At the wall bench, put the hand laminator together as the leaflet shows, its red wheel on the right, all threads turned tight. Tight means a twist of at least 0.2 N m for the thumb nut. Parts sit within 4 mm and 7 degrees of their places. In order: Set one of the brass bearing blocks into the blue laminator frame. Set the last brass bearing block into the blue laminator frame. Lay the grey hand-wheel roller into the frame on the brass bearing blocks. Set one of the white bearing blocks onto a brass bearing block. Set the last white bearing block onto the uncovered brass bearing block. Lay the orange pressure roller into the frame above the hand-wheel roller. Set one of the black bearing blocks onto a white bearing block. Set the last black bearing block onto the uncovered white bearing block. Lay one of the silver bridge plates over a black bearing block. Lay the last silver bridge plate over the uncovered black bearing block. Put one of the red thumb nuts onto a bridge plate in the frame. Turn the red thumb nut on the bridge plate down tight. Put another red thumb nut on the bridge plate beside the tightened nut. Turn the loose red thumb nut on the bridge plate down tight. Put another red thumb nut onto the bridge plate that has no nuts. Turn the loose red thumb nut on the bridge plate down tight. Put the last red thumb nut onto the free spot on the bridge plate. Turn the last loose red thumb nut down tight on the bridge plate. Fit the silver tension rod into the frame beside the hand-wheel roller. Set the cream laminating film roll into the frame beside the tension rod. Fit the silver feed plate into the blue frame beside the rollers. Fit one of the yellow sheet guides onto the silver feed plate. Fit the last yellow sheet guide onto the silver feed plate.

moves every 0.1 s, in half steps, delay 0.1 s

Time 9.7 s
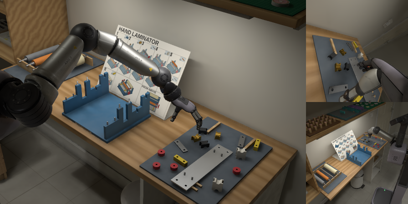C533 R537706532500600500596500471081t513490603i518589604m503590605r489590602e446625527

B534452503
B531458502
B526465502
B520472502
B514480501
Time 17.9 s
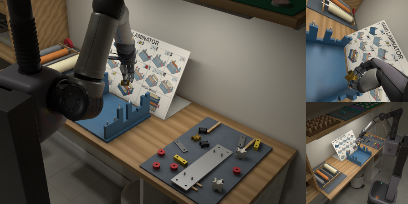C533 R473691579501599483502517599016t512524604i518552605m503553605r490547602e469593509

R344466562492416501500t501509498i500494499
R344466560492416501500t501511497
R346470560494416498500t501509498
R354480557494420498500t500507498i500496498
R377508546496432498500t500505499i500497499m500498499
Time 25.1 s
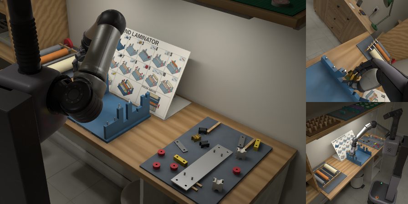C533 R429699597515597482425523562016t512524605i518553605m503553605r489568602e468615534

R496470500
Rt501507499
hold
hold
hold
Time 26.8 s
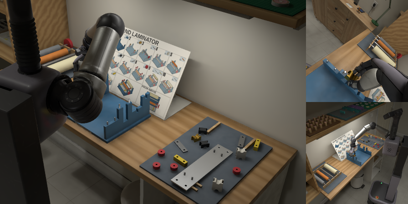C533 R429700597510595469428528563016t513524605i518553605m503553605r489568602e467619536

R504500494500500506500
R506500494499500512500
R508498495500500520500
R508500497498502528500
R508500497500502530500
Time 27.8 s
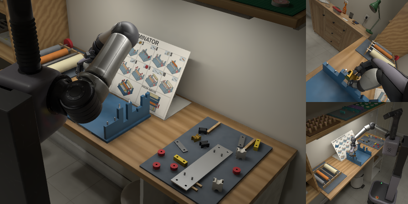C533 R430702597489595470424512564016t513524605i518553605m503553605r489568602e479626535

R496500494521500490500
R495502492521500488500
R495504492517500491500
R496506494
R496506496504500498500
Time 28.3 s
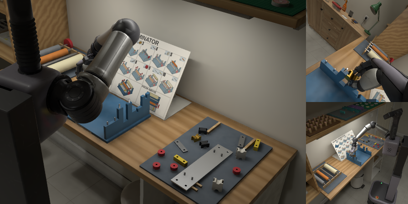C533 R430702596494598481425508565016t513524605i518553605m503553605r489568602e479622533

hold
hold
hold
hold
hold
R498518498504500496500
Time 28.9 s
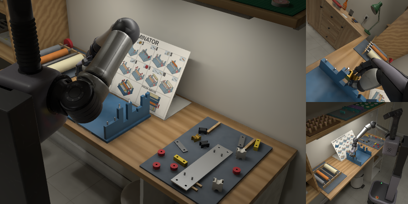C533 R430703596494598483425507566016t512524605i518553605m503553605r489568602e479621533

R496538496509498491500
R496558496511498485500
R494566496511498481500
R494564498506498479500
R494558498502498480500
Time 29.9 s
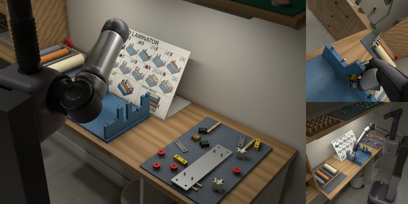C533 R429718596509599488425515565016t512524605i518553605m503553605r489568602e470624538

hold
Rt501505499i500497499m500498499
Rt500502500i500499500m500499500
Rt500499500i500501500m500501500r500501500
Rt500498500i500502500m500502500r500503500
Rt500497500i500504500m500504500r500504500
Rt500496500i500505500m500505500r500505500
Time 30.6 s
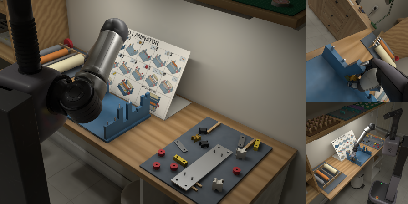C533 R429718596510599488425515565019t512523606i518554605m503554605r489569602e470624538

Rt500494499i500506500m500505500r500505500
Rt500496499r500501500
Rr500497500
Rt501500500r500494500
Rm501501500r500493500
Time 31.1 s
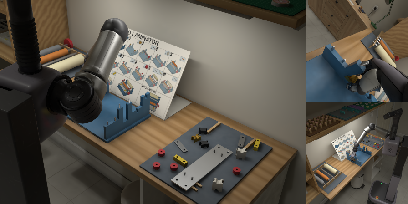C533 R429718596510599488425515565031t512517605i518561605m503560605r489573602e470624538

Rr500493500
Rr500493500
Rr500494500
hold
hold
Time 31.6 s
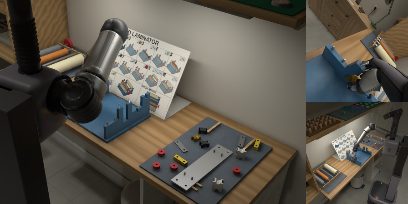C533 R429718596510599488425515565031t513518605i518561605m504561605r489563602e470624538

R498478498
R498452498
R498412500
R498378500
R500354498
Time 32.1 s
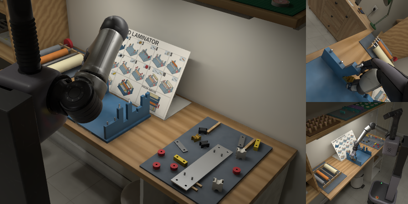C533 R429713596510599488425515565031t513518605i518561605m504561605r489561602e470620536

R506350494
R538382479500502500500
R575424460502506502500
R612470443504508502500
R631500434504508504500
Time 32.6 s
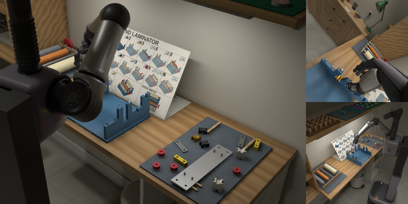C533 R433688594510599488426515566031t513518605i518561605m504561605r489561602e473607525

R639518429504508504500
R641526429502510504500
R641528429502510504500
R641528427502510502500
R641528427504508502500
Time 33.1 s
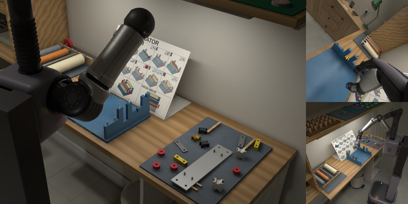C533 R460690581506599491430511571031t513518605i518561605m504561605r489561602e492606509

R641528427504508502500
R639528427504510502500
R639528429504510502500
R639528429504510502500
R639528429504510502500
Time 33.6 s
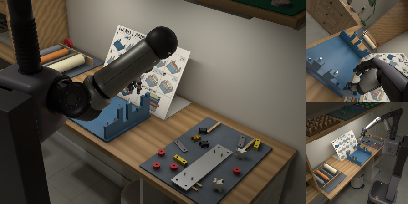C533 R488696567504600494434507575031t513518605i518561605m504561605r489561602e507613490

R641528429504510502500
R641528429504508502500
R641528429504508502500
R641528429504508502500
R641528427502510502500
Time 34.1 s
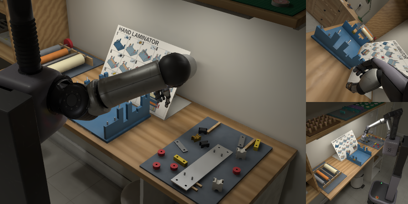C533 R515701553502600497439503579031t513518605i518561605m504561605r489561602e515625473

R637528429502510502500
R625536434502510502500
R606542446
R571550462502506500500
R538552479
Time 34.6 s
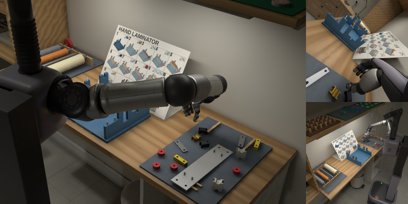C533 R539707541500600499444501583031t513518605i518561605m504561605r489561602e518635467

R515540493
R504524498
hold
hold
hold
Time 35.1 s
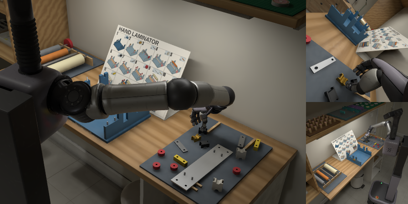C533 R547715537500600500445500584031t513518605i518561605m504561605r489561602e519639469

hold
hold
hold
hold
R496498502
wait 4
R496514500i500499500
R494530500500502500500
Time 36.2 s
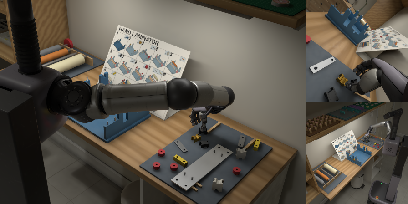C533 R546715538500600500445500584031t513518605i518561605m504561605r489561602e519639469

R494548500t500501499
R494554500
R496554500
R496548500
R498532500
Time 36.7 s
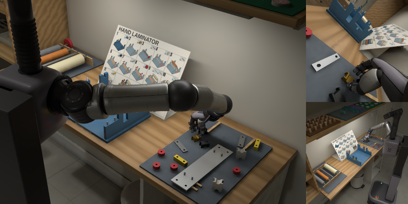C533 R546724538500600500446500584029t513519604i518560605m504561605r489561602e520642471

R498518500
hold
hold
hold
Rt500503500i500496500m500496500r500496500
Ri500495500m500495500r500495500
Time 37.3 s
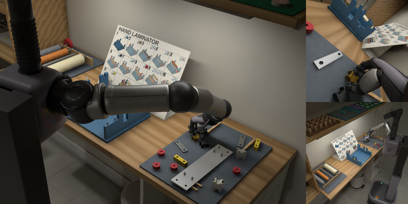C533 R546728538500600500446500584029t513519604i518560605m504561605r489561602e520644473

Rr500495500
Rt500503500i500496500m500495500r500495500
hold
Rt499503500
Rt499503500
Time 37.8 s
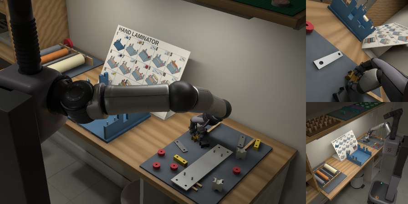C533 R546728538500600500446500584018t513523604i518554605m504554605r489553602e520644473

Rt500505499i499496499m500498499r500495500
Rt502519494i499488496m500494498
Rt504530486i499481492m500490496
Rt503528488i499483493m500491496
Rt503525490r500498500
Rt502522491i499484494
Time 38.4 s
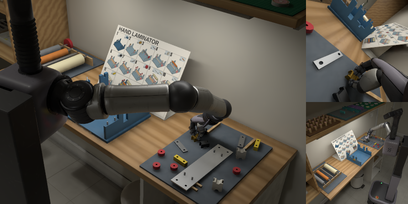C533 R546727538500600500446500584011t513528603i517551605m504552605r489549602e520644473

Rt502515494i500489496m500493497
Rt502511496i500493498m500497499
Rt501507498i500495499m500498500
Rt500503499i500497499m500499500
R498500498t500499500i500498499m500499500
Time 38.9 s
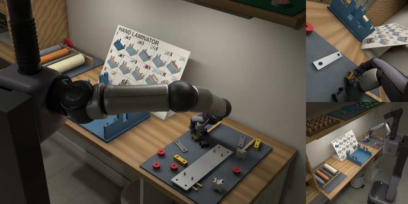C533 R546727538500600500446500584010t513529603i518550605m503551605r489547602e520644473

R498484498t500498501i500499500m500499500
R494462500
R470434506498498498500t500504500i500497500
R441416515496494496500t500499501i500503501m500502501r500506500
R405414521494490494500e485446463
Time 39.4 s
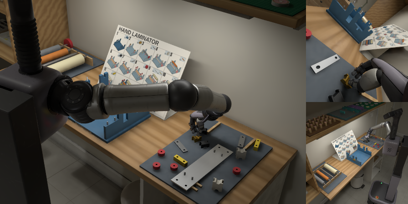C533 R545723538500600500446500584010t513527604i518549605m503551605r489547602e520641471

R380422527491488493500e482438477
R364432533489486493500t500499500e479432494
R368440530489486493500
R405458521492490495500
hold
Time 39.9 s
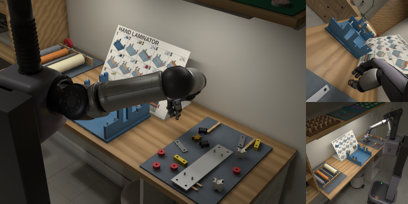C533 R522707544505600494439508579014t513526604i518552606m503553606r489553602e516629467

R478492504
hold
hold
hold
R516496495502502500500t500497500i500503499m500503499r500503500
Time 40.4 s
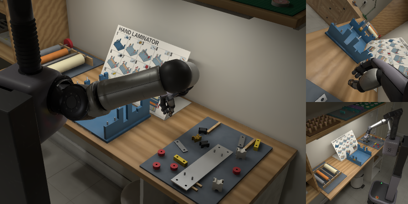C533 R517706545506600492438510578014t513526604i518552606m503553606r489553602e515625468

R541494489504504502500t500490500i500510499m500510499r500510500
R579488480506508506500t500491500i500509500m500509500
R608488472509512507500
R624494466509514507500
R622506466509514507500
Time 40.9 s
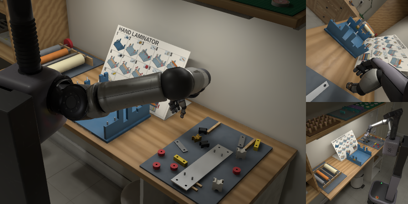C533 R529704542503600496441505581032t513517604i518562605m503562605r489563602e516629465

R598530472506512506500
R569550481506508504500
R537562489
R518560495
R504542498
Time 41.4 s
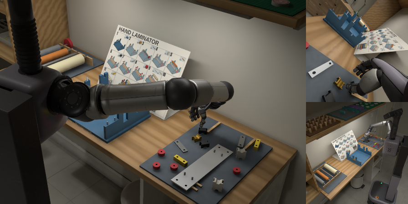C533 R545711537500600500446500584033t513517604i518562606m503562605r489563602e519637466

R500524500
hold
R498502500
hold
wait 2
R498514500500492500500t500503500i500497500m500499500r500498500
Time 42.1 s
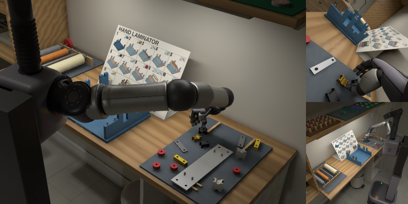C533 R546716537500600500446500584033t513517604i518562606m503562605r489563602e519639468

R500530500498484500500t501509499i500495499m500497499
R500548500498480500500t500504500i500497500m500499500
R500554502500482500500t500499500i500501500m500499500
R498554502
R498546500
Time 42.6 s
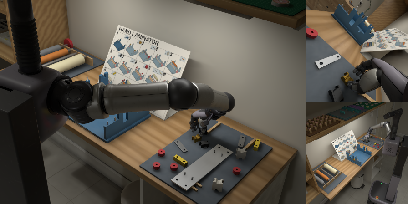C533 R546723537500600500439500579027t513521604i518559605m503560605r489561602e520642473

R498532500
R498518498500500498500
hold
hold
hold
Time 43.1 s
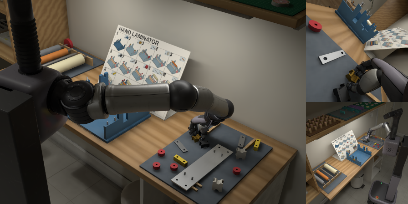C533 R546728537500600500438500578029t513519604i518560605m503560605r489561602e521645476

Rt500503500i500495500m500496500r500495500
Rt500504500m500495500
Rt500504500i500494500m500495500r500494500
Rt500504500i500496500m500495500r500495500
Rt500504500i500497500m500497500
Rt499500500m500499500
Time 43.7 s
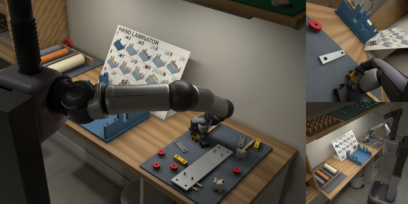C533 R546728537500600500438500578020t513523604i518555606m503555605r489555602e520645476

Rt501513496i499491497m500497498r500495500
Rt503526490i499484494m500493497
Rt504528488i499484493
Rt503525490i500484494m500492497r500498500
Rt503522491r500498500
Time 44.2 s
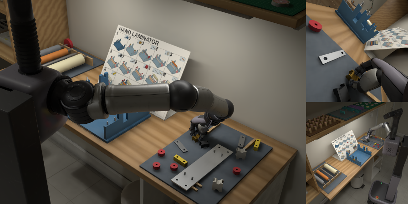C533 R546728537500600500438500578014t513526604i517553605m503553605r489549602e521645476

Rt502519493i500486495m501493497
Rt502516494i499488496m501494498
Rt502513496i498490497m501496499
Rt501510497i499492498
R498494500t501508498i499493498
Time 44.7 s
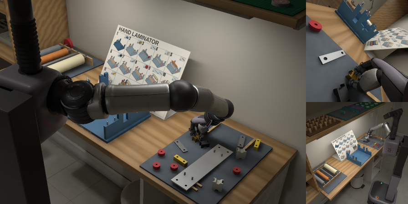C533 R546728537500600500438500578015t513526604i518553605m504553605r489547602e521645476

R498478500t501507498i500494498m500497499
R492456503t501506498
R469430508498498498500
R439414515496496496500t501509498
R404414524492494495500t502514496i499492497m500496498
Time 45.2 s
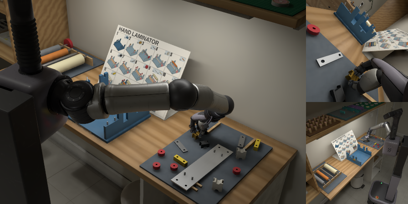C533 R545724538500600500438500578016t513524604i518552605m504553605r489547602e520642473

R380422529491492493500t502517495i499490497m500495498
R364430533489490491500
R358436533489490491500
R356438533489490491500t502515495
R356438533489492491500t502513496i499491497
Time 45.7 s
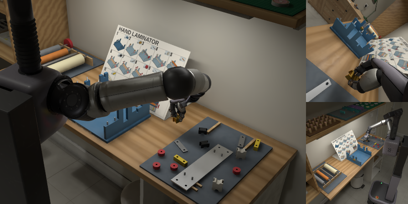C533 R524709543506600494434508574015t513525604i518553605m504553605r489547602e517629469

R356438533491492491500t502511497i500492498m500496499e459418541
R354438533491492491500t501510497
R354440533491490491500t501509498i500493498m500497499
R356442533491490491500t500508498
R364452533491490493500t500506498i499494498m500498499
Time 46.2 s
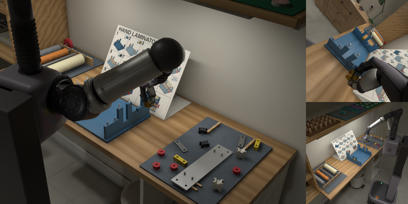C533 R497697550513598488431517570015t513525604i518553606m504553605r489547602e508612477

R378468530491492493500i500496498
R411498521t501505499i500496499
R447522510t501508498i500495499
R476528504t501513497i499492498m500496499
Rt501515495i499490497m500496498
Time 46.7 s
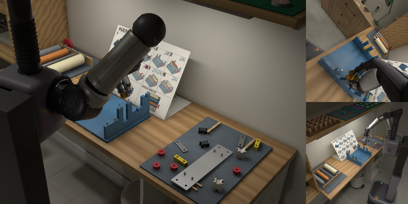C533 R476692555518597484428525565016t513524604i518553606m504553605r489547602e498602489

Rt501513496i499491497
Rt501511497r500499500
Rt501509498i500492498m500496499
hold
Ri500493498
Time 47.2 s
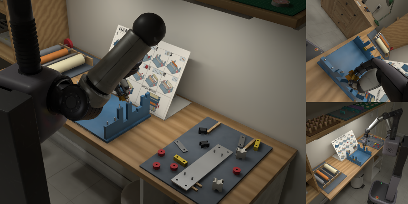C533 R475695555518597484428524565015t513525604i517553606m503553605r489546602e498602491

Rt501508498i500494498m500497499
Rt501506499i500496499m500498500
R498500500t500505499
Rt500504499i500497499m500499499
Rt500503499m500499499
